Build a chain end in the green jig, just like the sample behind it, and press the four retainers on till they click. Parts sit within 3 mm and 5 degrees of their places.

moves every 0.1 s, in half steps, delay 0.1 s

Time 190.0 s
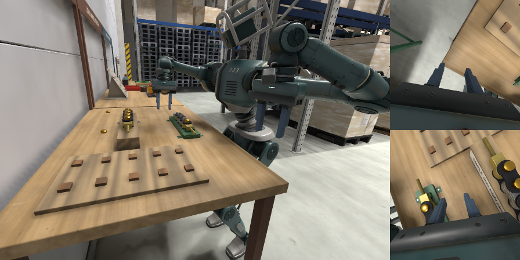C520 R465547448504587451400500493042e455494550 L551537354500600500438500578048e619511364

R404500488509536500500e498486471
R404502488509536500500
R406502489509534500500
R406502489510534498500
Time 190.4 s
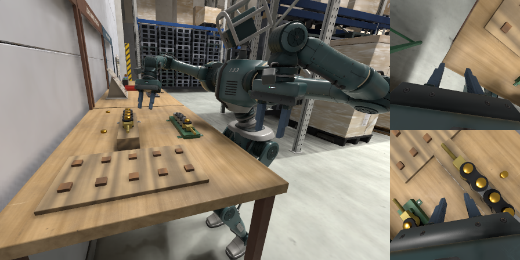C520 R441547446490591460403500524042e454492542 L551537354500600500438500578048e619511364

R406502489510536498500
R408502490510536498500
R410500489508534497500
R416502490509534495500
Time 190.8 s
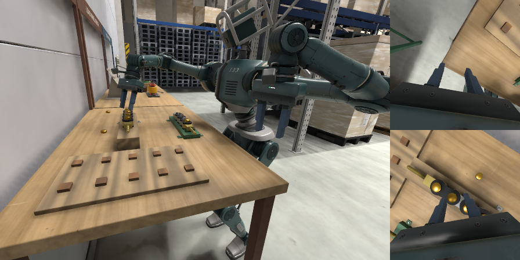C520 R422547444484594469411500546042e454492533 L551537354500600500438500578048e619511364

R433506493509534495500
R447512495507534494500
R447526495504526495500
R442544493503518497500
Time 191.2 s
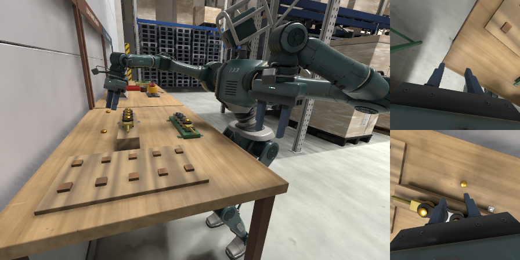C520 R407549443482596480426500567042e454494519 L551537354500600500438500578048e619511364

R451562492
R467570496
R483558499
R494540499
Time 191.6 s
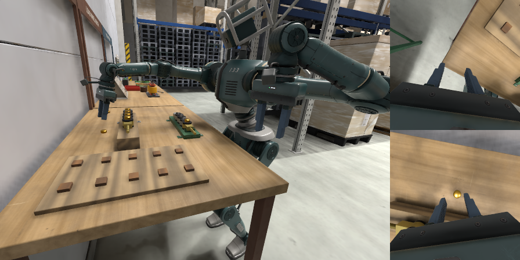C520 R396563442482597483432500573042e456505507 L551537354500600500438500578048e619511364

R498520499
hold
hold
R500500500
hold
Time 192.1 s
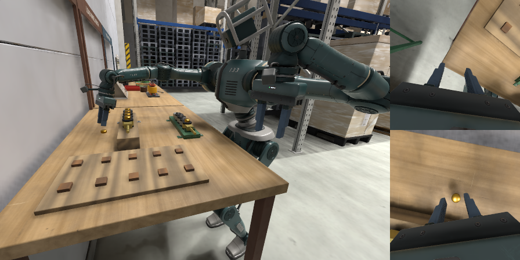C520 R396567442481597483431500573042e456507507 L551537354500600500438500578048e619511364

hold
R502512501
R504524502
R502530501
R500528500
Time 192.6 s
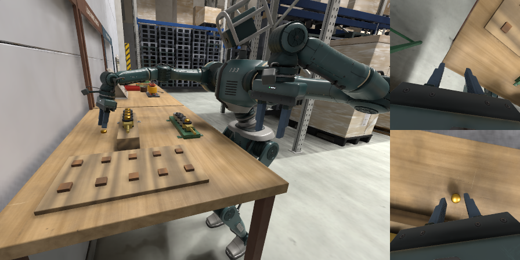C520 R396571442481597483431500573042e456509508 L551537354500600500438500578048e619511364

R502526501
R500520500
R500512500
hold
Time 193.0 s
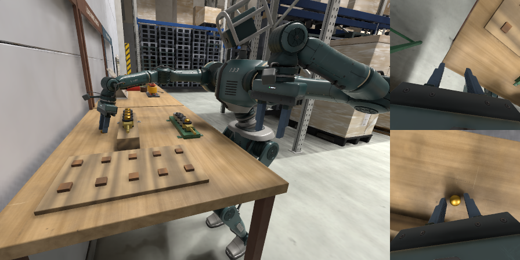C520 R396575442481597483431500573042e456511507 L551537354500600500438500578048e619511364

hold
R500500500500500500460
R500500500500500500460
R500500500500500500461
hold
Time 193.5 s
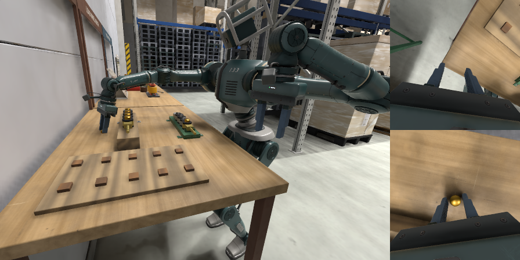C520 R397575442481597483431500573030e456511507 L551537354500600500438500578048e619511364

hold
hold
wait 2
R500480500
R502458501
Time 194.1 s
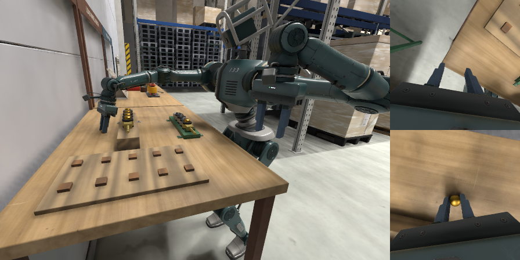C520 R396574442481597483431500573025e456510508 L551537354500600500438500578048e619511364

R508434502
R516418503
R533412509e496440538
R553418514e497434554
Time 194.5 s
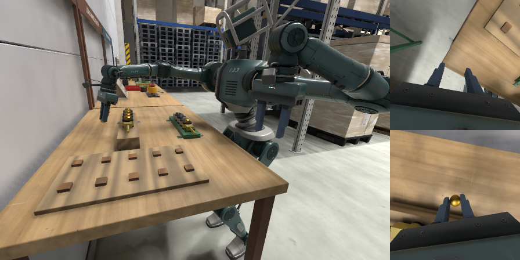C520 R400557443481597483431500573025e455500513 L551537354500600500438500578048e619511364

R572436520500504500500
R588456523501508498500
R596478525501510498500
R601494525501508498500
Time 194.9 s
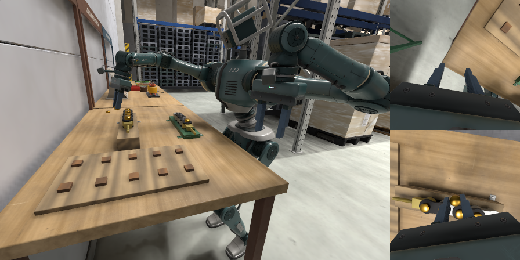C520 R416547447480597483434499575025e455490524 L551537354500600500438500578048e619511364

R603502526501508498500
R602504527501508498500
R602506527501506498500e510476531
R601506525501506498500e511474523
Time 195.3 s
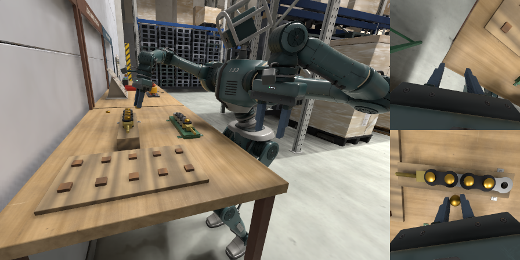C520 R438546452479597485439499579025e456485534 L551537354500600500438500578048e619511364

R602506523500506500500e510476516
R604506524500506500500
R603506526499508497500
R603506526499508497500
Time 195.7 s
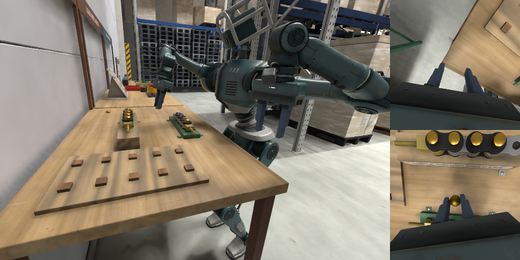C520 R464547459478597485444500583025e459478538 L551537354500600500438500578048e619511364

R603504526501506498500
R599508524501506498500e514472474
R586518520501506498500
R568530516501504498500
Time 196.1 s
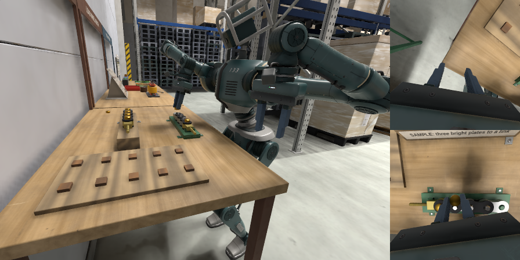C520 R483549463478597486447500585025e461474535 L551537354500600500438500578048e619511364

R538536509
R514534502
R503520499
R500506500
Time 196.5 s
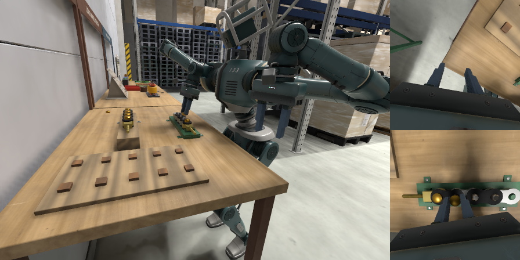C520 R490556465478597487448500586025e461475528 L551537354500600500438500578048e619511364

hold
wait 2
R497508501
R496516500
R497516501
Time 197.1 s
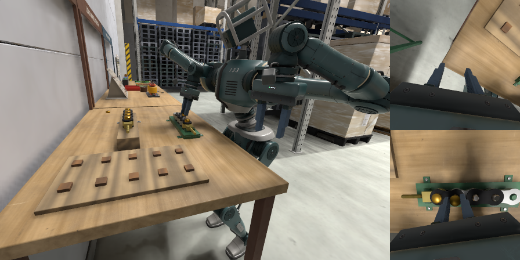C520 R490557465478597487448500586025e460476528 L551537354500600500438500578048e619511364

R500514500
R500514500
R500512500
R500506500
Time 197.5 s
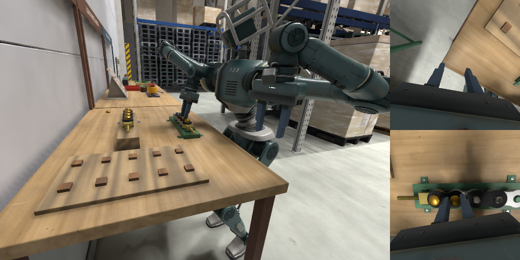C520 R490560465479597487448500586025e460477527 L551537354500600500438500578048e619511364

R500504500
hold
hold
R500504500500500500517
hold
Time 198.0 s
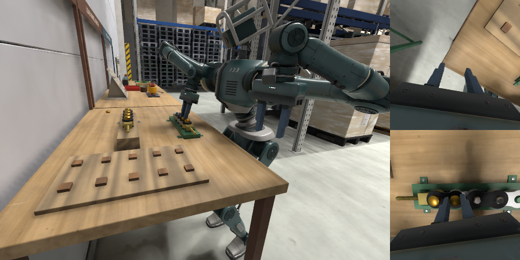C520 R490560465478597487448500586025e460477527 L551537354500600500438500578048e619511364

hold
hold
R500490500
R500472500
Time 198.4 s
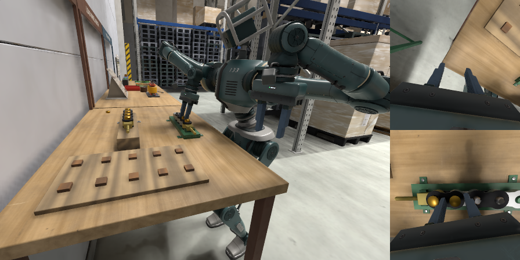C520 R490560465478597487448500586042e460477527 L551537354500600500438500578048e619511364

R487462509e509480533
R463466527503498499500
R440478543504496495500
R425494551503496493500
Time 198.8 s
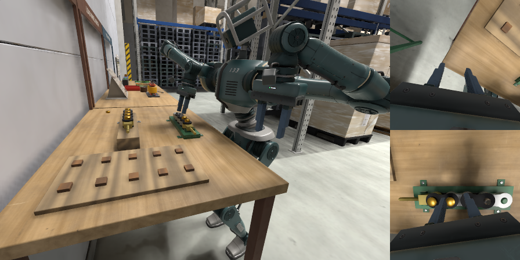C520 R484554469479597488447499585042e461475535 L551537353500600500438500578048e619511364

R419506555503496495500
R418510557504494495500e506538591
R418508559506494496500e513532581
R418506559504494495500e517530572
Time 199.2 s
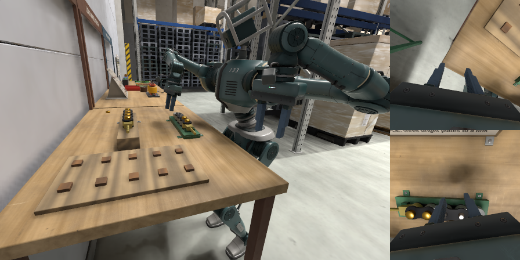C520 R464555483485598490444500583042e462484561 L551537354500600500438500578048e619511364

R418506557504494495500
R418508557504494495500
R418508557505494494500
R418506557506494496500
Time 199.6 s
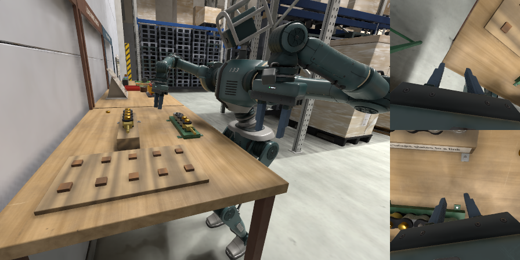C520 R449556494489599492440500580042e465490571 L551537354500600500438500578048e619511364

R418506557506494496500
R418508557504494495500
R418508557504494495500e505506509
R418506557506494496500
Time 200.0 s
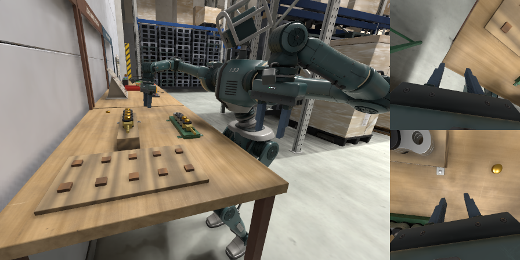C520 R431558507494600495437500578042e467495577 L551537354500600500438500578048e619511364

R419506555506494496500
R418508557504494495500
R425512551504494495500
R439522542503496497500
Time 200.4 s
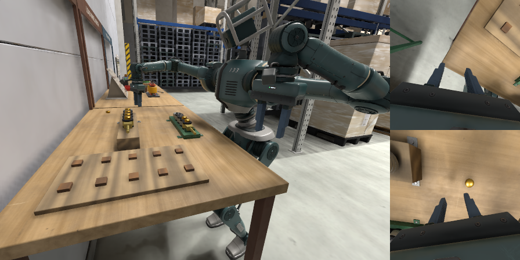C520 R411560521499600499433500574042e465497575 L551537354500600500438500578048e619511364

R458530529503498499500
R478532514502498501500
R492524503
hold
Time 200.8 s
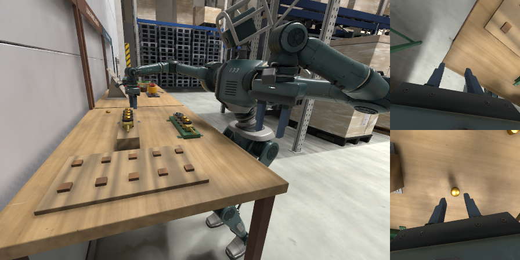C520 R406567526500600500432500573042e463499573 L551537354500600500438500578048e619511364

hold
R500500500
hold
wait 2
R498512499
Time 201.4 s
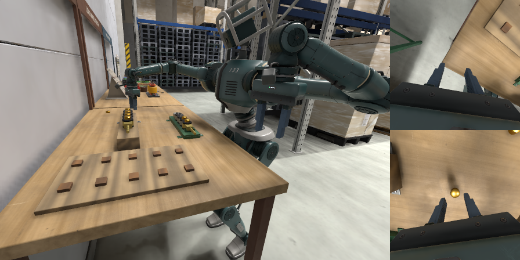C520 R405567526500600500432500573042e463499573 L551537354500600500438500578048e619511364

R494524499
R494530499
R496530498
R498526499e496502494
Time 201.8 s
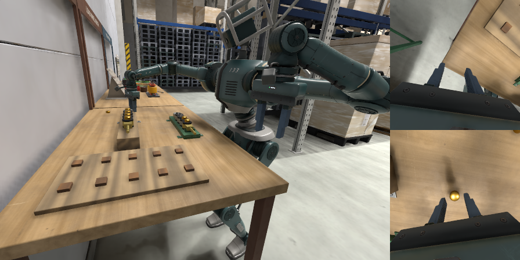C520 R405571525500600500432500573042e462500572 L551537354500600500438500578048e619511364

R498522499
hold
R502504501
R500500500500500500460
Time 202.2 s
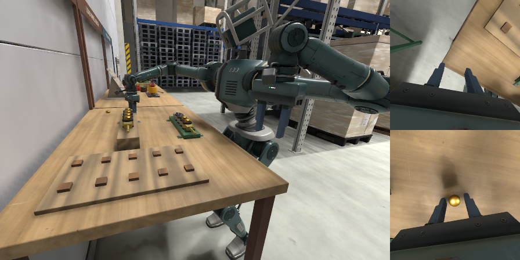C520 R404576525500600500432500573042e462501571 L551537354500600500438500578048e619511364

R500500500500500500460
R500500500500500500460
hold
hold
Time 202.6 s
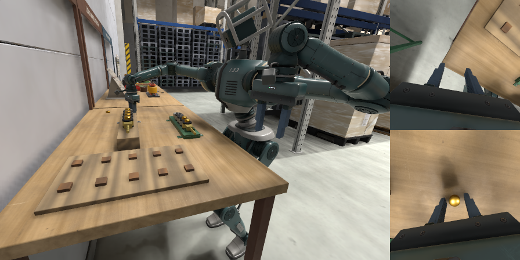C520 R404576525500600500432500573042e462501571 L551537354500600500438500578048e619511364

hold
R500500500500500500466
hold
hold
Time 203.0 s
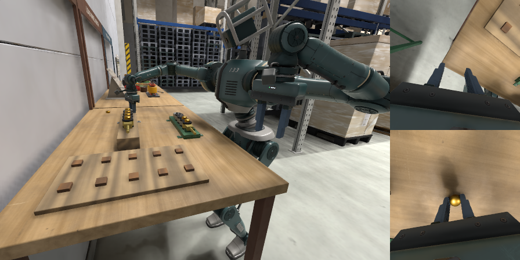C520 R404576525500600500432500573025e462501571 L551537354500600500438500578048e619511364

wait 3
R501480498
R506462496
R526454486
R550456473
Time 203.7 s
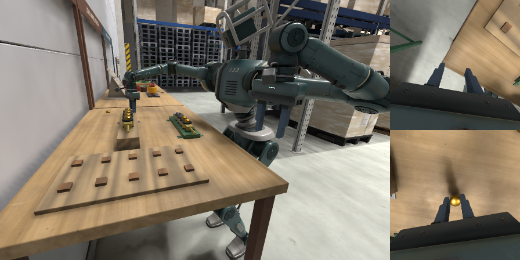C520 R406570525499600500432500573025e462500571 L551537354500600500438500578048e619511364

R571464460
R585476454
R590480449e509486509
R588480448e504482500
